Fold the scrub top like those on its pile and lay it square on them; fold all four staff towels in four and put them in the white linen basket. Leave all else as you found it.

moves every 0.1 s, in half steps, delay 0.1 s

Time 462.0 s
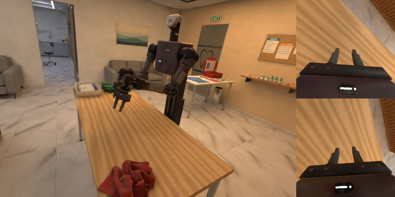C522 R451612508477597488404476489040e499585591 L463612459473595485412482544040e558582504

R504498502 B513559522
B513562523
B514563523
B515564524
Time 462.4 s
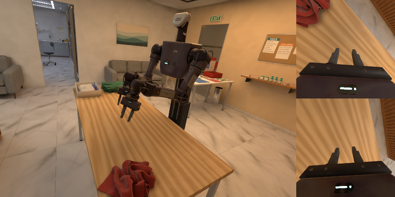C522 R468612476478597487405476482040e511585562 L483612428474595483409482538040e576582479

B514564524
B514562523
B513559521
B513555520
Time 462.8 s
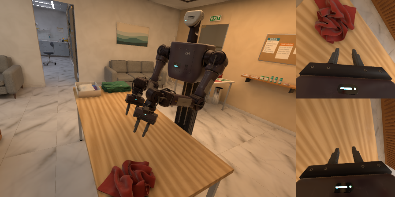C522 R488612443479597485406476475040e524585532 L506612396475595482407482532040e595582455

B511551519
B510546517
B509540515
B508533513
